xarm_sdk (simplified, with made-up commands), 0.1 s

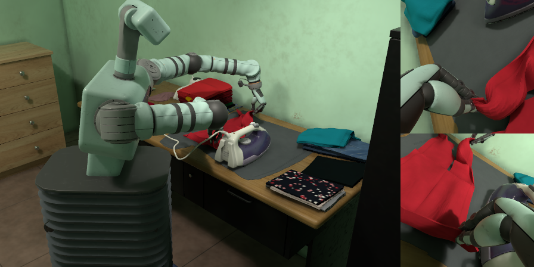R 352 285 53, -16 14 -98, 86 50 -7, 0, tips 12 36 105, 19 44 106, 4 40 105. L 549 546 76, -32 19 -93, -81 46 37, 0, tips 10 -35 105, 19 -42 106, 4 -37 103. Camera 331 -1213 788, -2 91 -42, 100 2 -1
right.set_servo_cartesian([352.1, 285.1, 53.2, -176.0, -11.8, 119.1])
right.set_gripper_position(0)
right.move_thumb(12.2, 36.1, 105.2)
right.move_index(18.6, 44.5, 106.2)
right.move_middle(3.8, 40.2, 104.6)
left.set_servo_cartesian([549.1, 546.0, 75.6, 158.5, 0.3, -119.8])
left.set_gripper_position(0)
left.move_thumb(10.3, -34.8, 104.9)
left.move_index(18.6, -42.4, 105.6)
left.move_middle(4.0, -37.4, 102.7)

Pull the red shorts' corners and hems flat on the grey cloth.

right.set_servo_cartesian([352.1, 285.1, 53.2, -176.0, -11.8, 119.0])
right.move_thumb(19.6, 79.8, 74.1)
right.move_index(13.6, 12.1, 86.1)
right.move_middle(4.4, 28.2, 96.2)
left.set_servo_cartesian([552.8, 546.4, 77.9, 161.3, 0.4, -111.6])
left.move_thumb(19.7, -78.4, 74.1)
left.move_index(13.5, -11.2, 85.5)
left.move_middle(4.2, -28.7, 96.8)
